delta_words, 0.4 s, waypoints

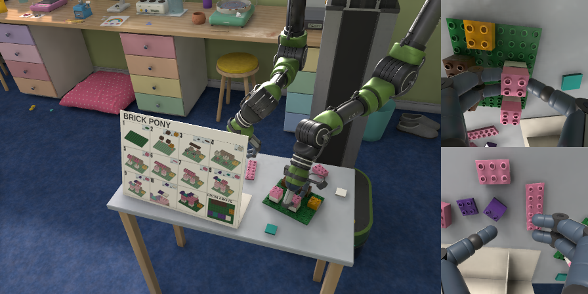R 30 781 876, 0 100 0, 98 0 -20, 43, tips 0 -31 130, 12 30 131, -12 30 131. L 189 809 679, 0 100 1, -60 1 -80, 27, tips 0 22 129, 12 -22 130, -12 -22 130. Base. Camera 848, -3 65 76, 100 5 0

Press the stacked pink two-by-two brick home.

R down 1 near 1 tipaway 0t500500500i500500500m500499500 L right 1 down 6 close 15t500494497i500505499m500505498 B500500500
